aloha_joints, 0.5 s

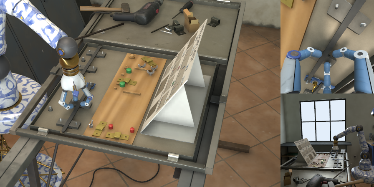R joints 11 6 -4 112 2 58 165, 438 -90 918, 6 1 -100, -100 1 -6, 32, tips 0 -24 133, 20 12 133, -22 12 132. Torso joints 402. Base. Camera 1014 -1362 2024, -20 77 -61, 97 26 1
[0.184, 0.110, -0.071, 1.962, 0.038, 1.012, 2.877, 0.23, 0.000, -0.024, 0.133, 0.020, 0.012, 0.133, -0.022, 0.012, 0.132, 0.402, 0.000, 0.000, 0.000]

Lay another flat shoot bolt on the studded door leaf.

[0.182, 0.111, -0.073, 1.971, 0.038, 1.002, 2.876, 0.23, 0.000, -0.024, 0.133, 0.021, 0.012, 0.133, -0.021, 0.013, 0.133, 0.427, 0.000, 0.000, 0.000]
